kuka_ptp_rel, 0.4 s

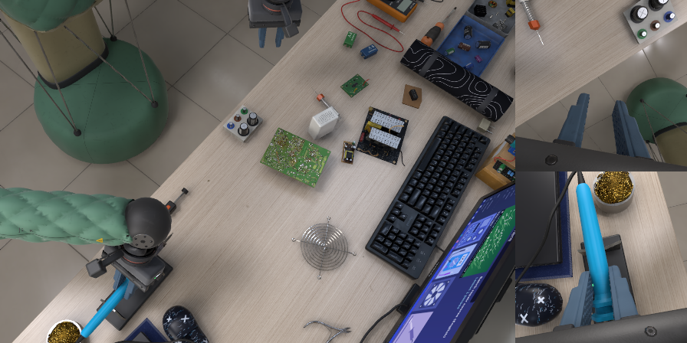R joints 100 48 -104 92 71 -101 -54, 866 -412 91, 6 -50 -86, -99 -12 0, 19. L joints 113 49 -105 115 -75 86 24, 686 195 182, -1 0 -100, -64 -77 0, 28. Torso joints 476. Base. Camera 1111 -374 1036, -23 33 -92, 72 69 7

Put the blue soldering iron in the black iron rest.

R: PTP_REL {A1 -1.24, A2 0.16, A3 -0.38, A4 0.14, A5 -0.80, A6 1.16, A7 0.62}
R: GRIP(0.0)
L: PTP_REL {A1 0.03, A2 0.01, A3 0.01, A4 0.06, A5 0.00, A6 0.01, A7 0.05}
